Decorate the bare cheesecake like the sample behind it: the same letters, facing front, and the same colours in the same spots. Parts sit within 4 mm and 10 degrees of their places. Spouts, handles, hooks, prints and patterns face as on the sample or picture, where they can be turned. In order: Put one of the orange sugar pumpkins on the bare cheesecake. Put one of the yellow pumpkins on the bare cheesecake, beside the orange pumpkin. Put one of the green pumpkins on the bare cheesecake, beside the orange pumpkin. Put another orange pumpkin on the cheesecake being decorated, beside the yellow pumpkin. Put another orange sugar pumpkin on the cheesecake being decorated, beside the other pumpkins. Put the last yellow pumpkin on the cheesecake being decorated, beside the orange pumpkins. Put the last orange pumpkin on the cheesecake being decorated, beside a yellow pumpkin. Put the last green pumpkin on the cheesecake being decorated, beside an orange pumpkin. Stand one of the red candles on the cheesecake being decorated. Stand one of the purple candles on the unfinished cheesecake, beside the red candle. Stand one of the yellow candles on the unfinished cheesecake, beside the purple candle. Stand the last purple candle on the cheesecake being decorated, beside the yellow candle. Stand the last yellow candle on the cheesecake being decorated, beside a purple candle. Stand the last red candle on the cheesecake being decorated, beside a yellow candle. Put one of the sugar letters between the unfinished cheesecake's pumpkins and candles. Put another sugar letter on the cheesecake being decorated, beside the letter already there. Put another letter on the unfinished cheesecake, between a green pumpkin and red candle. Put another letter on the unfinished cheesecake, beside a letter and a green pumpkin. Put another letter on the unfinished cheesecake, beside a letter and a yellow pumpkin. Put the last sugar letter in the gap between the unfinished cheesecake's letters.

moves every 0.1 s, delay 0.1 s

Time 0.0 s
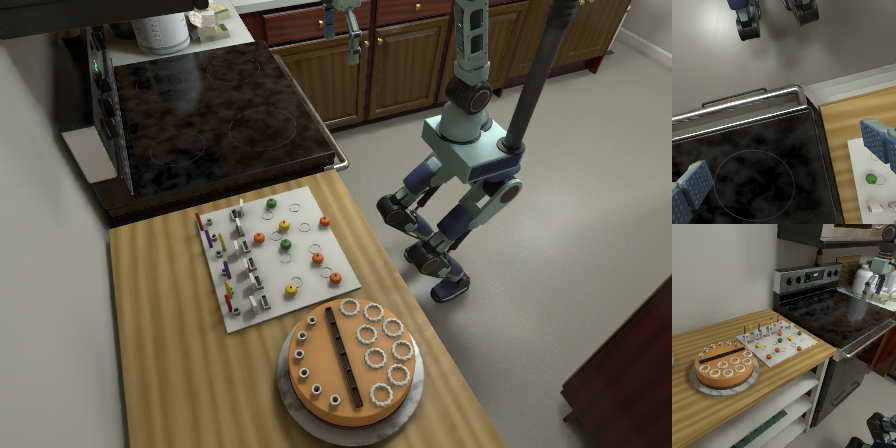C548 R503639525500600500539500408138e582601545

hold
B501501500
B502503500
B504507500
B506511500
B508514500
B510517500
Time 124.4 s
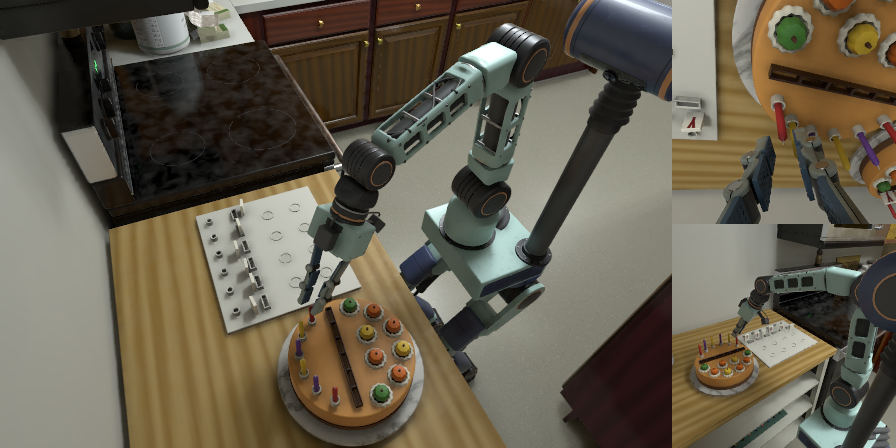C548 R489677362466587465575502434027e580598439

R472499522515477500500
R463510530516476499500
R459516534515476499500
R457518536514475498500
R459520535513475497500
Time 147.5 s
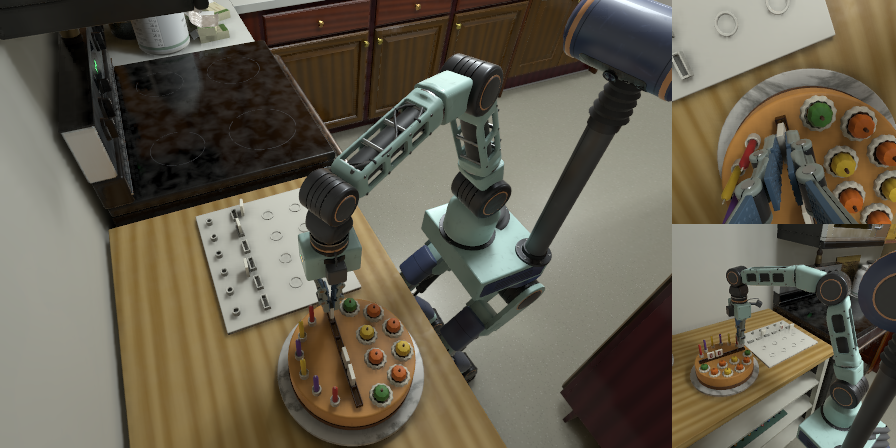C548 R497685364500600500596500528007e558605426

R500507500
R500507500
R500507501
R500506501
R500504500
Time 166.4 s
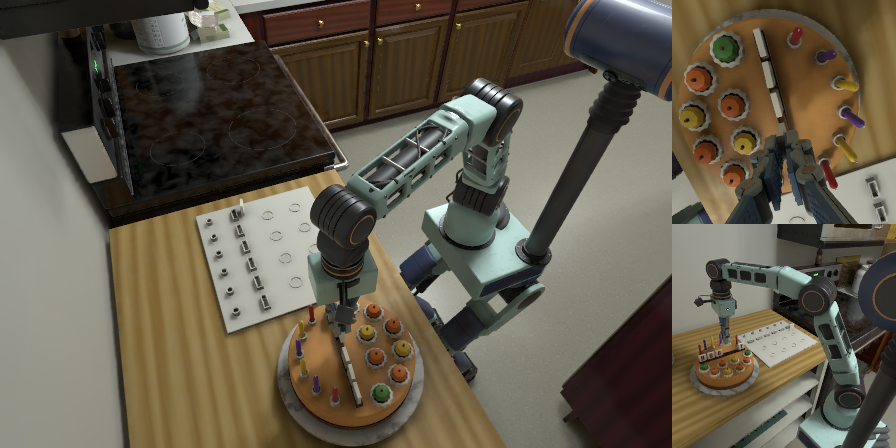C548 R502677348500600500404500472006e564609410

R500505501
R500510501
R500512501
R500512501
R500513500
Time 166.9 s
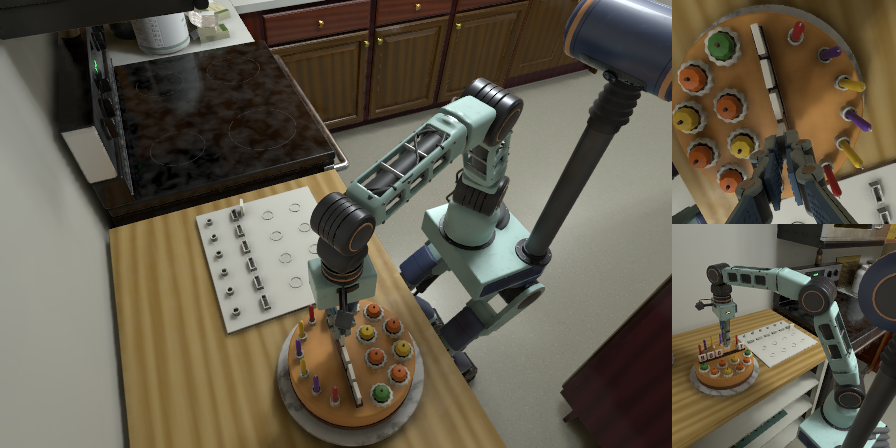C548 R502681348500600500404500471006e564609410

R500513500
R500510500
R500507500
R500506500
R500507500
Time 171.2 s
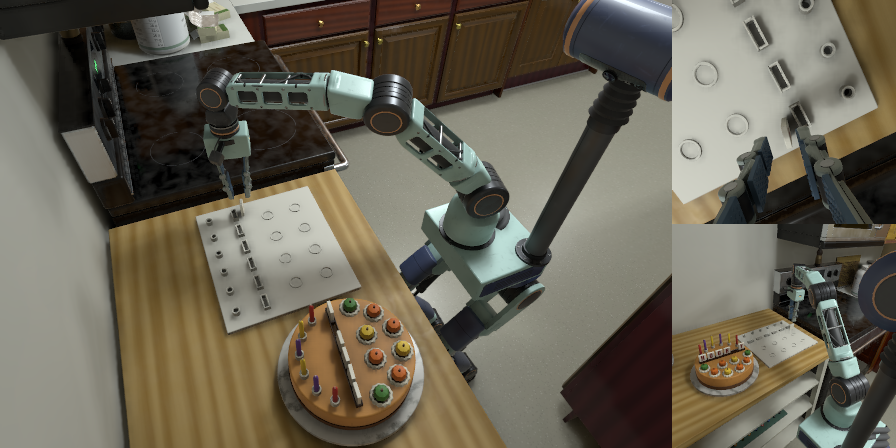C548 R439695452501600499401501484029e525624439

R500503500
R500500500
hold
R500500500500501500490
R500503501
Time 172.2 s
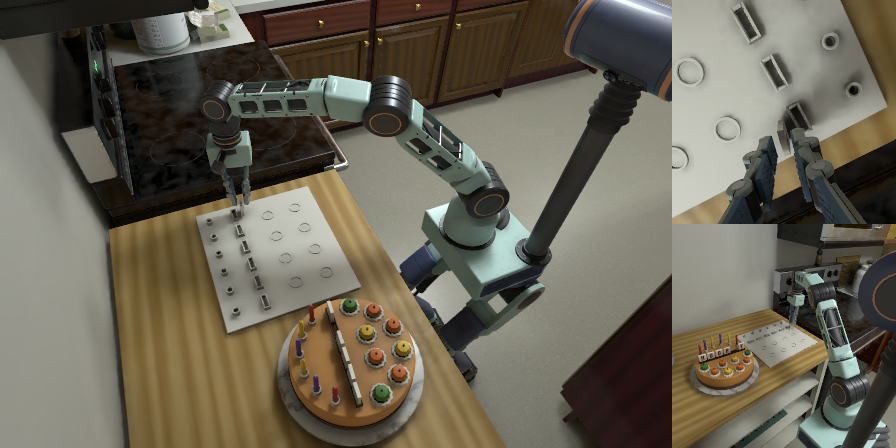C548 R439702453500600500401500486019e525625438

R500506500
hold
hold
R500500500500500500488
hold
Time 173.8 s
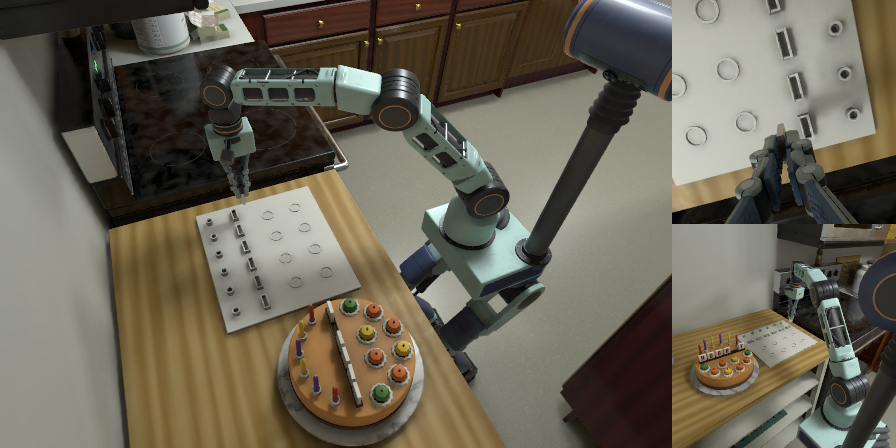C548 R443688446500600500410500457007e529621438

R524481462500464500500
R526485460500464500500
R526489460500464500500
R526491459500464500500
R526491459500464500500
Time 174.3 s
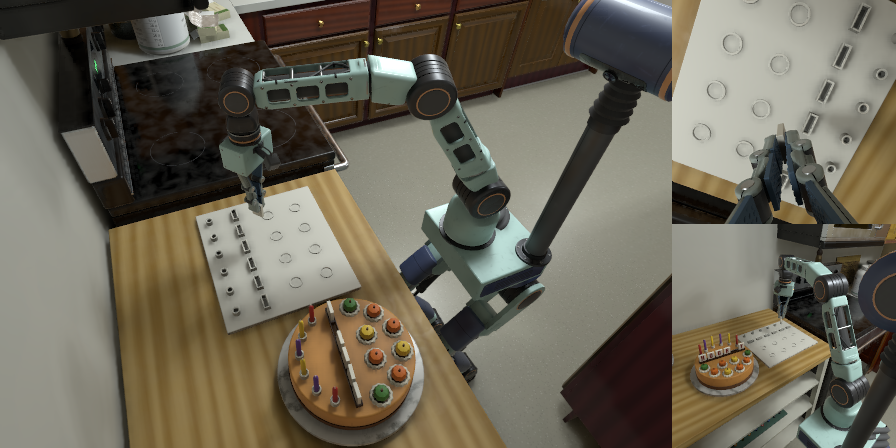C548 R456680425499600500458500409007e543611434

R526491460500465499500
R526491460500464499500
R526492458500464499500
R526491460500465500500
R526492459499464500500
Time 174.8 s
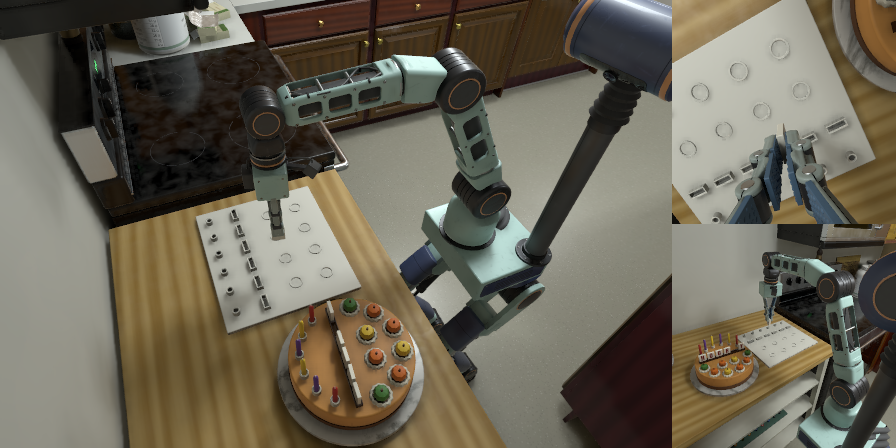C548 R470675402500600501524501403007e553607432

R526491459499464500500
R525492460500465499500
R525491460500464499500
R527492459500463500500
R526493459499465500500
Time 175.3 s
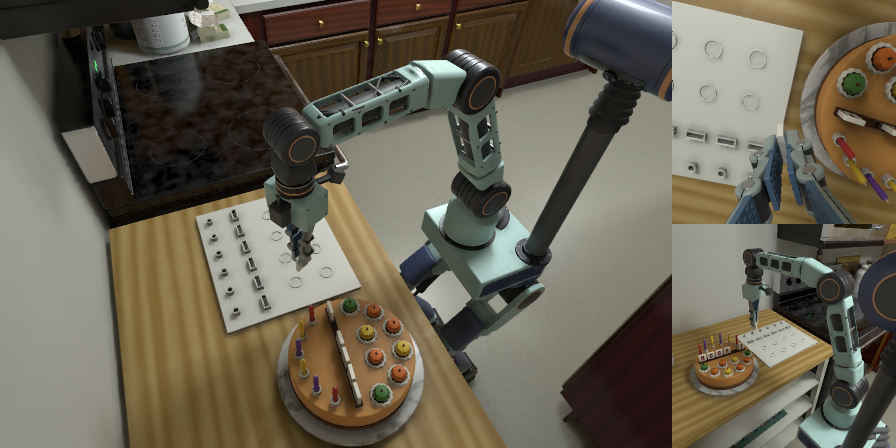C548 R484670380500600500580501441007e557605428

R526495459499465499500
R526500460500464499500
R522511465500464500500
R518519472499466500500
R510519484499473500500
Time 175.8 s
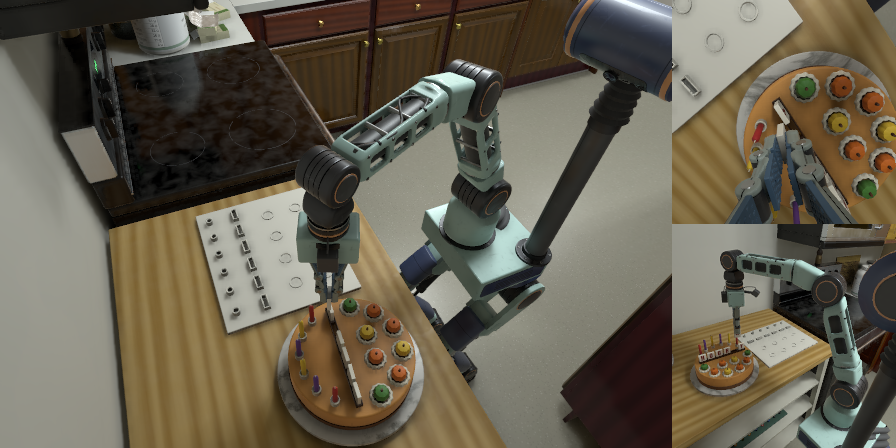C548 R497672359500600500600500504007e558606423

R504515494499481500500
R501509499499490500500
hold
hold
hold
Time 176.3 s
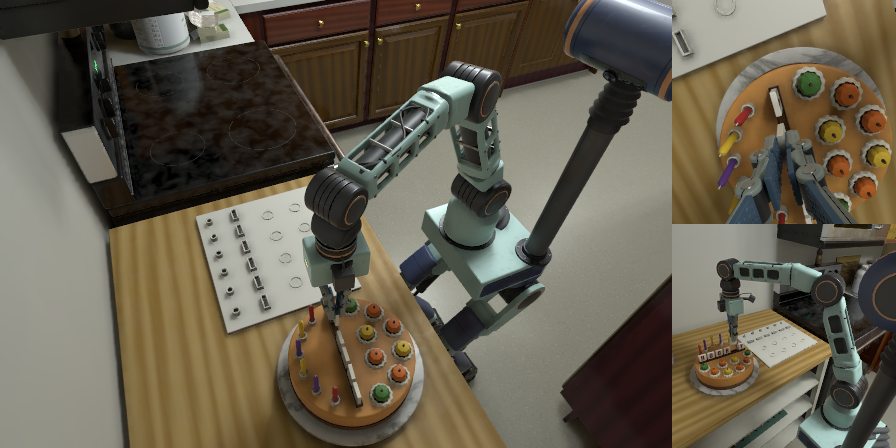C548 R499677356500600500596500528007e557607423

R499505500
R499510500
R500513500
R500513500
R500512500
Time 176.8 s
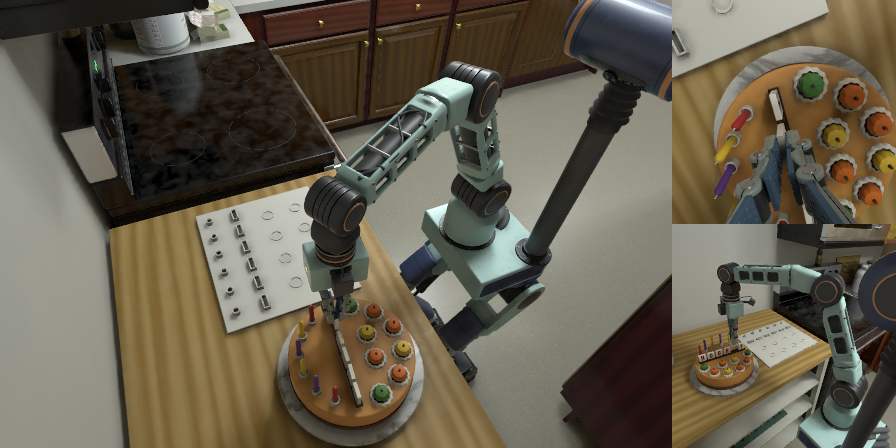C548 R499681356500600500596500528007e557607422

R500512500
R500510500
R500508500
R500507500
R500507500
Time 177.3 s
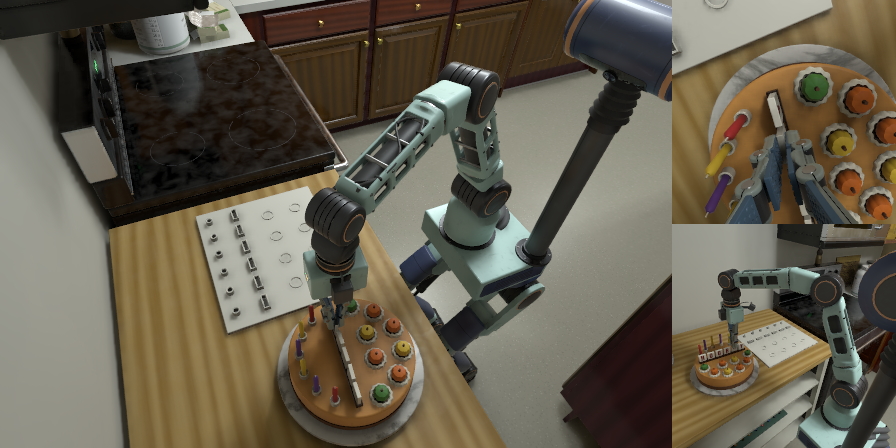C548 R499687356500600499596500528007e557607422

R500507500
R500506500
R500504500
hold
hold
R500500500
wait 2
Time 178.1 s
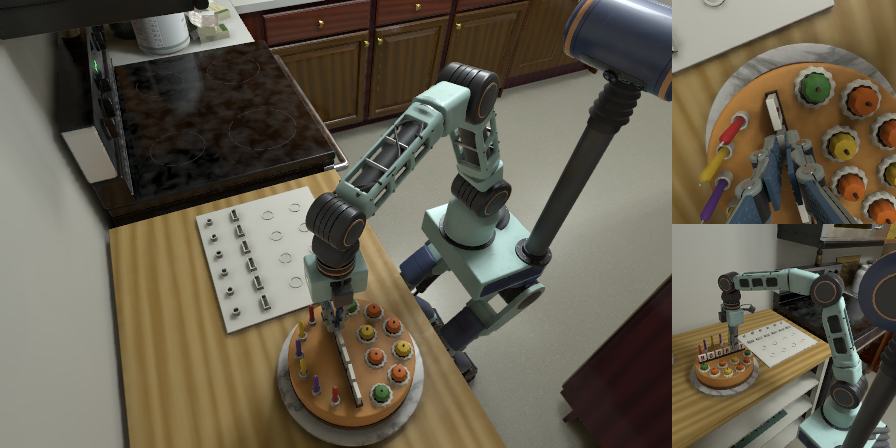C548 R499689356500600499596500528007e557607422

hold
R500500500500500500507
hold
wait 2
R500498500
R500492500
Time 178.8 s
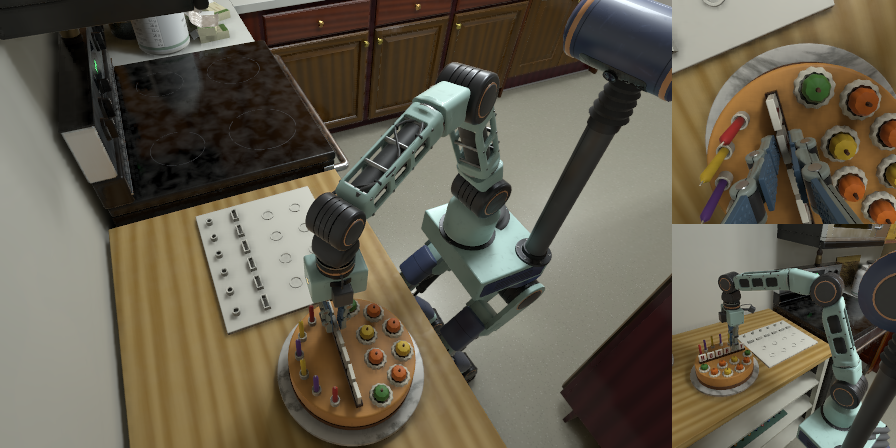C548 R499689356500600499596500528014e557607422

R500480500501500500500
R500464500
R502450501500500500540
R505441503500500500540
R511443507500500499540
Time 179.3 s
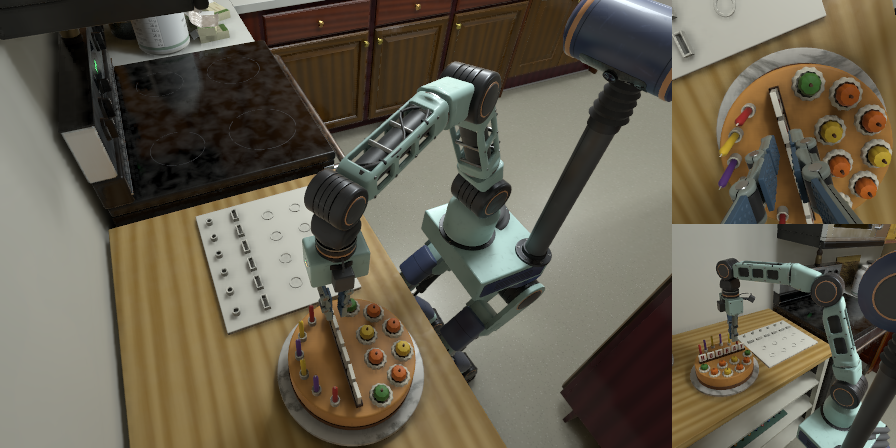C548 R499674356500600500596500528017e558606422

R520453512500500499540
R529467517500500500540
R535481520501500500540
R534492519501500500540
R524497513500500500540
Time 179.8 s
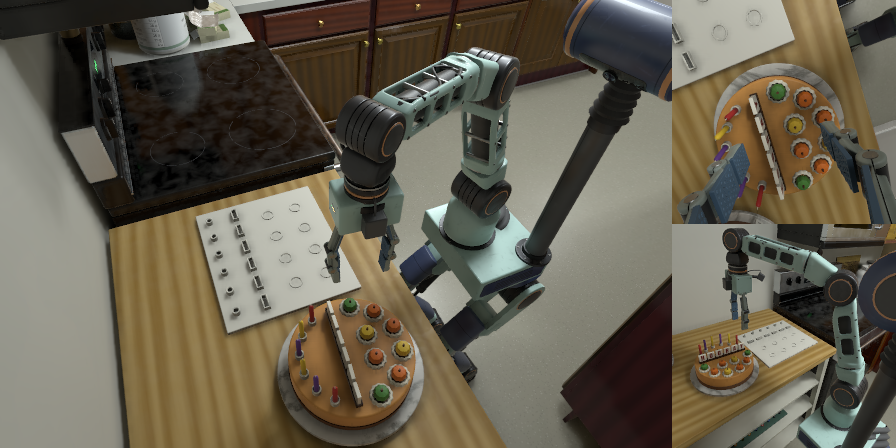C548 R512652363500600500596500528083e567602428

R514499508500500499540
R506500503501500499527
hold
hold
hold
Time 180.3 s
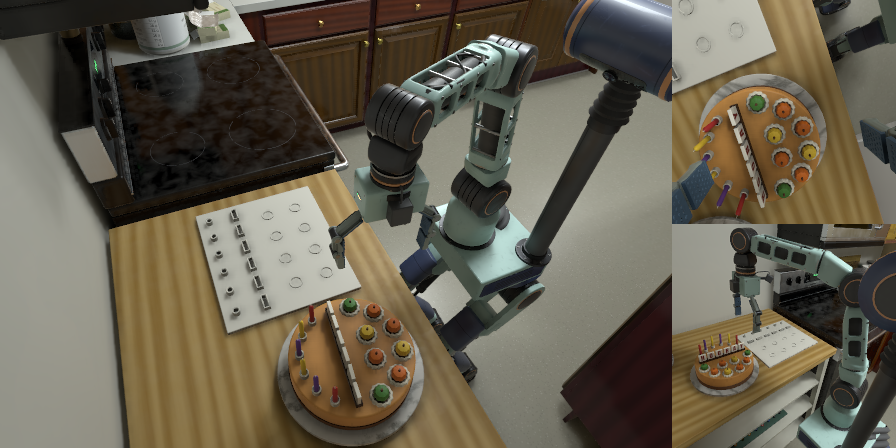C548 R519651367500600500596500528138e574600433

hold
hold
hold
hold
hold
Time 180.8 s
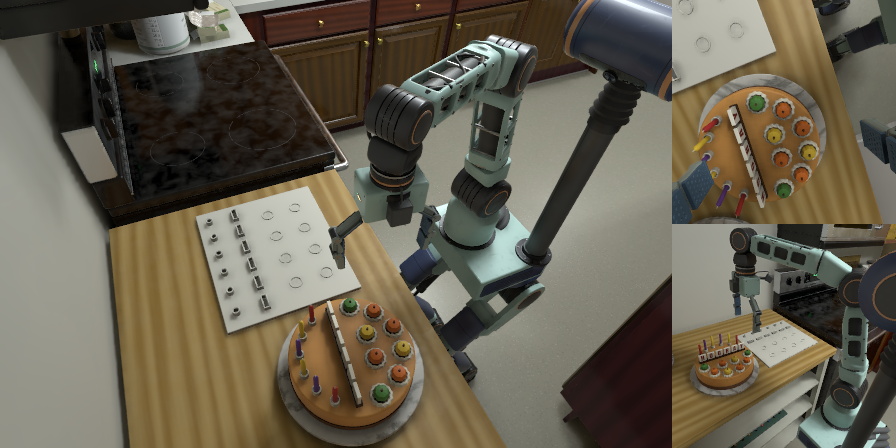C548 R519651367500600500596500528138e574600433

hold
hold
hold
hold
hold
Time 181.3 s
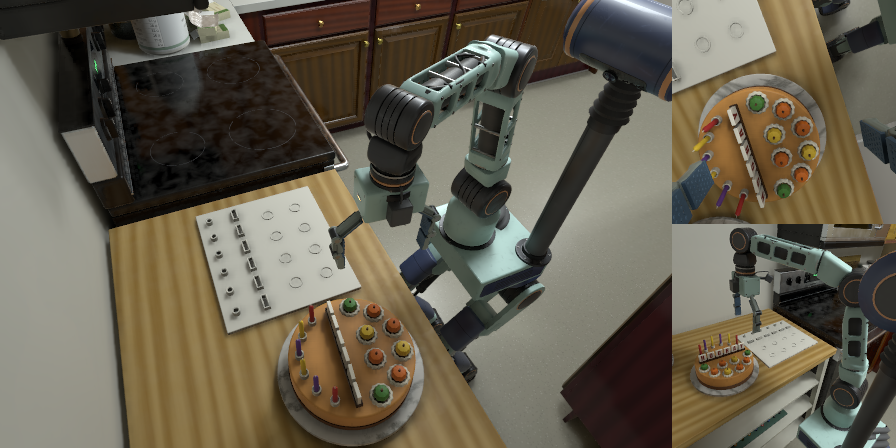C548 R519651367500600500596500528138e574600433

done
